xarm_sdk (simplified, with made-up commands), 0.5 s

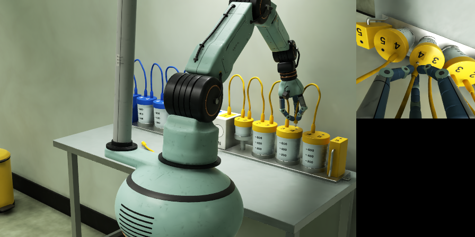R 640 52 188, 18 -15 -97, 21 97 -11, 8, tips 0 -12 144, 9 6 145, -11 6 145. Base. Camera -970 -802 676, 72 64 -27, 67 -75 0
arm.set_servo_cartesian([640.3, 52.2, 188.2, -173.5, 11.8, 169.2])
arm.set_gripper_position(45)
arm.move_thumb(0.0, -11.9, 144.2)
arm.move_index(8.7, 6.2, 144.6)
arm.move_middle(-11.4, 5.8, 145.0)
base.move(0.0, 0.0, 0.0)

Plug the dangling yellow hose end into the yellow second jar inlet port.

arm.set_servo_cartesian([649.7, 52.8, 175.2, -173.6, 11.7, 169.2])
arm.set_gripper_position(259)
arm.move_thumb(-1.0, 20.2, 119.1)
arm.move_index(-29.4, -16.7, 103.6)
arm.move_middle(28.3, -19.4, 100.0)
base.move(-0.1, 0.1, 0.0)
